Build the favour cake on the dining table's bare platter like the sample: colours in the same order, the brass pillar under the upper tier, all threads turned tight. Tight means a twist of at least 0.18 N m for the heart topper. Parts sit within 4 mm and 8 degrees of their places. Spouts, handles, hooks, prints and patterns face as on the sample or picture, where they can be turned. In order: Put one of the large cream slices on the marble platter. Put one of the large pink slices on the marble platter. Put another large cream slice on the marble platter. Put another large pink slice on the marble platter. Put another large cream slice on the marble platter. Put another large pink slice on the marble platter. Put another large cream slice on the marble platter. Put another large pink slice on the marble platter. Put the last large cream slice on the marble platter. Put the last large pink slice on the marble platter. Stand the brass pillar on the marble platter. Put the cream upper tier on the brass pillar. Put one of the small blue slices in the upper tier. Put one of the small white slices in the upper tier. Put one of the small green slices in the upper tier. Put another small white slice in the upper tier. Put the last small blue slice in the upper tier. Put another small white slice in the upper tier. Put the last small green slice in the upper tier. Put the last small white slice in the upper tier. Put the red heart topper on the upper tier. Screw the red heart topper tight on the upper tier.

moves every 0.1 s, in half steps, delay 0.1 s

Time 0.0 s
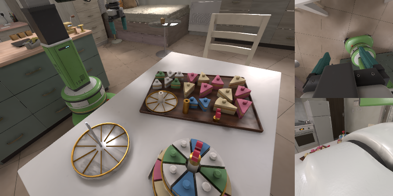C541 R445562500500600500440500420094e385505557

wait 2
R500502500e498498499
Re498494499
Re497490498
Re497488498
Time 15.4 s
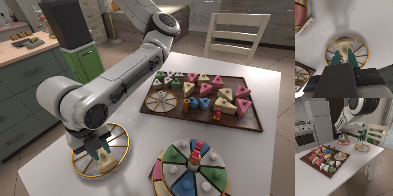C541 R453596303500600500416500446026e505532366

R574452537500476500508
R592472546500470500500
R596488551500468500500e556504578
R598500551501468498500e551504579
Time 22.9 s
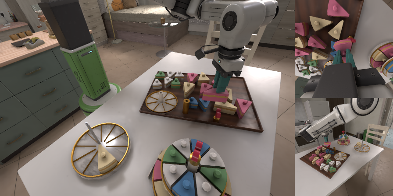C541 R551583349501600500496500400016e536526430

R410498448502540501500e500502457
R410498448502538501500e500498452
R410496448500538500500e498498448
R410496448499538502500e496500445
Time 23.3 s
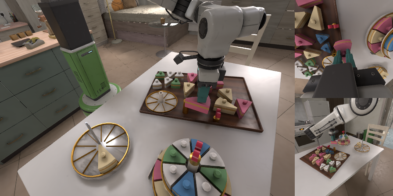C541 R535583339500600500471501404016e536526423

R410498448499538502500e493500438
R411498446500538500500e491498434
R411498446500538500500e486498431
R410498448500538500500e482498429
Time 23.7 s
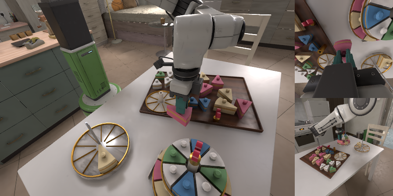C541 R516582328500600500446500416016e535526410

R410498448500538500500e479496426
R408498447499538502500e476494424
R410496448499538502500
R410496448500538500500
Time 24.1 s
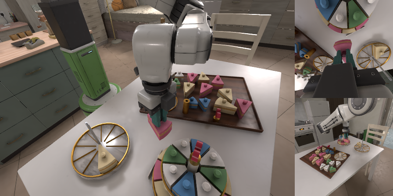C541 R494582315500600500422500437016e529525390

R411496446498538499500
R411498446497538501500e458488422
R409498449499538502500e454486424
R407498453500538500500e447488427
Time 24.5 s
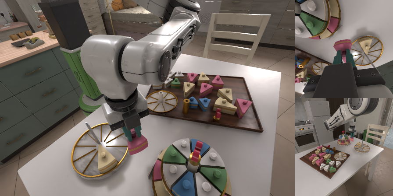C541 R475582304500600500408500462016e519522373

R405496459500538500500e444490432
R403496465500538500500e443490438
R400500484499538502500e448494449
R402506503499536502500
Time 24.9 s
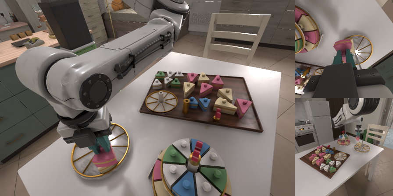C541 R457581297500600501401500486016e510521362

R422524513500530500500
R445542514500522500500
R472542510
R489530505500504500500
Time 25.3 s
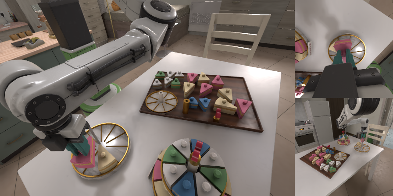C541 R441588299500600500400500506016e501524357

R499516502
hold
hold
hold
R499512502
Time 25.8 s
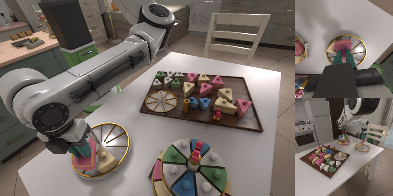C541 R441591300500600501400500506016e500525357

R499526502
R499540502500498500500
R500544500e492514504
R500538500
